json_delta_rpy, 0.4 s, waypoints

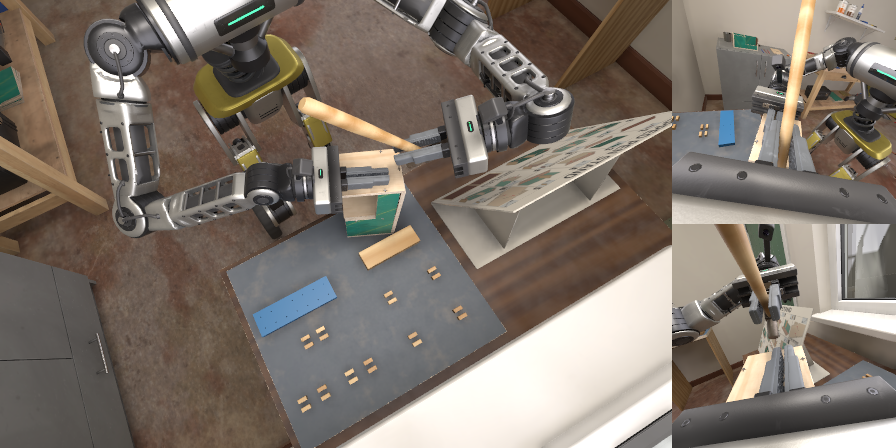R 474 41 260, 50 86 -4, 86 -50 1, 4. L 478 73 314, -48 -82 -32, -86 51 1, 13. Base. Camera 686 -160 806, -32 15 -94, 56 83 -6

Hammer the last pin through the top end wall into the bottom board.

{"right": {"position": {"x": 2.0, "y": 0.6, "z": -21.4}, "rotation": {"roll": -2.3, "pitch": 2.3, "yaw": -0.2}, "grip": 0.06}, "left": {"position": {"x": 3.8, "y": 3.9, "z": 0.6}, "rotation": {"roll": 0.0, "pitch": 0.1, "yaw": 0.0}, "grip": 0.00}}
